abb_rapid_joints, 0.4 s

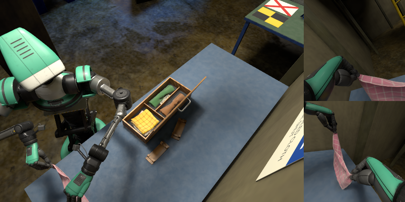R joints 78 40 -59 131 38 -91 97, 484 -22 1079, 29 42 -86, 95 -26 19, 0, tips 16 45 125, 22 54 127, 4 46 125, -13 47 122, -28 49 110. L joints 114 41 -92 71 120 -39 -23, 688 111 1175, 34 -34 -88, -61 63 -48, 0, tips 13 -47 123, 23 -47 125, 4 -46 125, -12 -47 122, -27 -49 109. Torso joints 238. Base. Camera 884 379 2069, -55 15 -82, 24 97 2
T_ROB_R: MoveAbsJ [77.8,40.0,-58.8,130.6,38.2,-91.0,97.2], vmax, fine, tool0;
T_ROB_R: g_MoveTo 0.0;
T_ROB_R: Set_thumb [16.1,45.5,125.0];
T_ROB_R: Set_index [22.1,54.2,126.8];
T_ROB_R: Set_middle [3.9,46.2,125.3];
T_ROB_R: Set_ring [-12.8,46.8,121.7];
T_ROB_R: Set_little [-27.6,49.0,109.6];
T_ROB_L: MoveAbsJ [113.6,41.1,-91.8,71.1,120.0,-39.0,-23.3], vmax, fine, tool0;
T_ROB_L: g_MoveTo 0.0;
T_ROB_L: Set_thumb [13.5,-47.0,122.5];
T_ROB_L: Set_index [23.0,-47.5,124.8];
T_ROB_L: Set_middle [3.7,-46.4,125.2];
T_ROB_L: Set_ring [-12.2,-47.4,121.9];
T_ROB_L: Set_little [-27.3,-49.4,109.4];
Set_torso [238.4];
Set_base [0.0,0.0,0.0];

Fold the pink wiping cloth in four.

T_ROB_R: MoveAbsJ [87.4,35.5,-56.4,125.5,45.5,-101.9,89.5], vmax, fine, tool0;
T_ROB_R: g_MoveTo 0.4;
T_ROB_R: Set_thumb [17.6,67.9,115.8];
T_ROB_R: Set_index [19.6,37.7,120.4];
T_ROB_R: Set_middle [4.6,40.9,122.5];
T_ROB_L: MoveAbsJ [115.6,41.1,-95.1,72.6,115.2,-35.0,-15.5], vmax, fine, tool0;
T_ROB_L: Set_thumb [17.3,-61.3,116.2];
T_ROB_L: Set_index [20.1,-36.6,120.5];
T_ROB_L: Set_middle [4.5,-40.8,123.0];
T_ROB_L: Set_ring [-12.2,-48.1,121.9];
